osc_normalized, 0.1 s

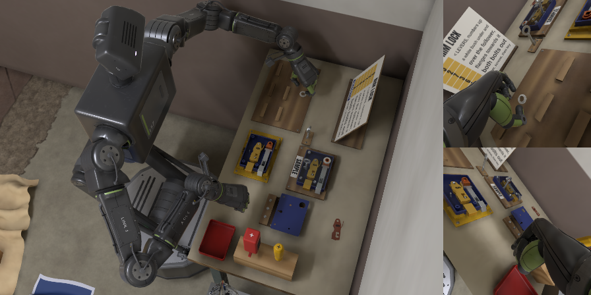R 375 -105 91, 0 -1 -100, 91 41 -1, 0, tips 21 44 80, 18 47 124, 6 44 74, -10 40 66, -22 39 60. L 453 412 28, -1 1 -100, -86 50 1, 20, tips 17 -22 106, 17 -71 108, 6 -43 74, -10 -40 66, -22 -39 59. Base. Camera 669 -725 1755, -22 42 -88, 94 33 -7

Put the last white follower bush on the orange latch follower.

[0.000, 0.000, 0.000, 0.000, 0.000, 0.000, 1.00, 0.000, 0.000, 0.000, 0.000, 0.000, 0.000, 0.000, 0.000, 0.000, 0.000, 0.000, 0.000, 0.000, 0.000, 0.000, 0.014, -0.007, -0.040, 0.000, 0.000, 0.000, 0.62, 0.002, -0.008, 0.002, 0.000, 0.013, 0.000, 0.000, 0.000, 0.000, 0.000, 0.000, 0.000, 0.000, 0.000, 0.000, 0.000, 0.000, 0.000]
